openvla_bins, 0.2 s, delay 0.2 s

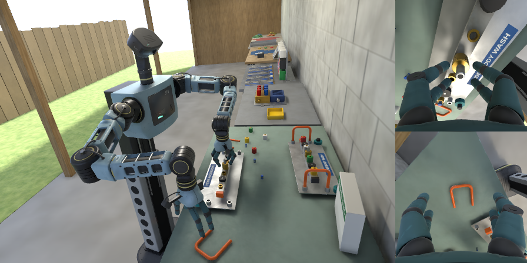R -14 279 795, 13 89 43, -63 -26 73, 112, tips 18 -65 131, 19 65 131, -19 65 131, -19 -65 131. L 130 148 1228, 10 85 52, -98 18 -10, 39, tips 18 28 131, 19 -28 131, -19 -27 131, -19 27 131. Base. Camera 1607, -12 -90 -43

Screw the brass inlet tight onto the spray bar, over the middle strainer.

128 128 128 128 128 128 255 128 128 128 128 128 128 128 128 128 128 128 128 124 130 124 118 54 92 90 128 128 128 128 128 128 128 128 128 128 128 128 128 128 128
